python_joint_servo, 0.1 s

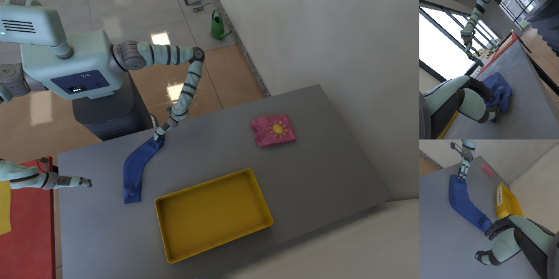R joints 99 64 -94 103 123 -42 -11, 512 -106 134, 0 1 -100, 34 94 1, 34, tips 12 16 104, 18 62 105, 4 63 105. L joints -4 78 -20 124 126 -26 -62, 348 240 19, 19 -35 -92, -44 80 -40, 19, tips 14 -27 102, 18 -57 104, 4 -61 104. Torso joints 214. Base. Camera 811 332 998, -36 16 -92, 31 95 4
right.servo_j([1.719, 1.121, -1.639, 1.799, 2.139, -0.725, -0.197])
right.gripper.move(0.034)
right.move_thumb(0.012, 0.016, 0.104)
right.move_index(0.018, 0.062, 0.105)
right.move_middle(0.004, 0.063, 0.105)
left.servo_j([-0.071, 1.360, -0.348, 2.173, 2.207, -0.459, -1.084])
left.gripper.move(0.019)
left.move_thumb(0.014, -0.027, 0.102)
left.move_index(0.018, -0.057, 0.104)
left.move_middle(0.004, -0.061, 0.104)
torso.move(0.214)
base.move(0.000, 0.000, 0.000)

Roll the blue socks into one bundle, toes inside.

right.move_index(0.018, 0.061, 0.105)
left.servo_j([-0.087, 1.325, -0.325, 2.161, 2.230, -0.480, -1.116])
left.gripper.move(0.006)
left.move_thumb(0.014, -0.035, 0.100)
left.move_index(0.017, -0.050, 0.103)
left.move_middle(0.004, -0.055, 0.103)
